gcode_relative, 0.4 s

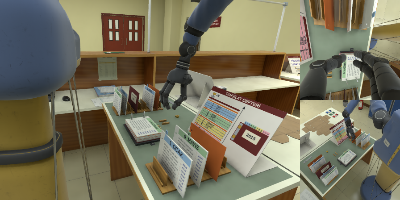R 146 -587 1022, -6 24 -97, -27 93 25, 19, tips 0 -22 176, 15 20 178, -15 20 178. Base. Camera -664 -379 1333, 94 -12 -33, -12 -99 3

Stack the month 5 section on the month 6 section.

G91 G1 X-77.9 Y-15.7 Z-15.3 A-5.2 B-1.3 C-0.5 S19.2
